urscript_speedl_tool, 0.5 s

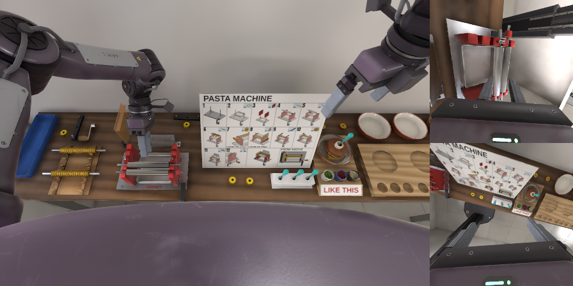R 277 329 261, 0 100 0, 94 0 34, 110. L -226 612 286, 0 75 -66, 0 -66 -75, 32. Base. Head 0 63. Camera 769, 0 89 46, 100 0 0

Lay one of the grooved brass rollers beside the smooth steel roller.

speedl(in_tool([0.006, 0.001, 0.002, 0.00, 0.00, 0.00]), a=5) # right
rq_move(0) # right
speedl(in_tool([0.000, -0.007, -0.005, 0.00, 0.00, 0.00]), a=5) # left
rq_move(180) # left
set_base([0.058, 0.003, 0.001])
set_head([0.00, 0.00])
